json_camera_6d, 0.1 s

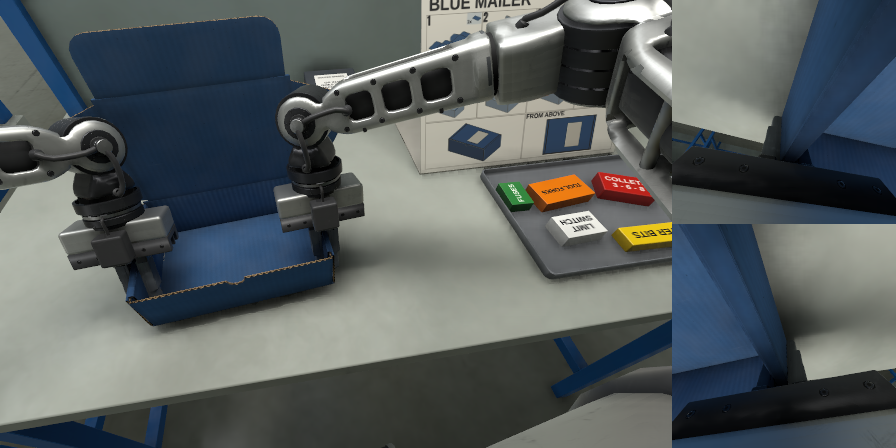R -13 52 493, 10 85 52, 97 -20 16, 9. L -255 103 453, 11 91 40, 97 -19 18, 9. Base. Head -18 50. Camera 438, 0 -65 -76
{"right": {"position": [-0.013, 0.052, 0.493], "rotation": [-0.238, -0.484, 0.842, 0.967, -0.203, 0.157], "gripper": 0.009}, "left": {"position": [-0.255, 0.103, 0.453], "rotation": [-0.239, -0.366, 0.899, 0.965, -0.191, 0.179], "gripper": 0.009}, "base": [0.000, 0.000, 0.000], "head": [-0.316, 0.871]}

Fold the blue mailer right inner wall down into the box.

{"right": {"position": [-0.013, 0.054, 0.494], "rotation": [-0.218, -0.360, 0.907, 0.966, -0.215, 0.146], "gripper": 0.007}, "left": {"position": [-0.254, 0.117, 0.463], "rotation": [-0.232, -0.294, 0.927, 0.966, -0.177, 0.186], "gripper": 0.007}, "base": [0.000, 0.000, 0.000], "head": [-0.316, 0.871]}
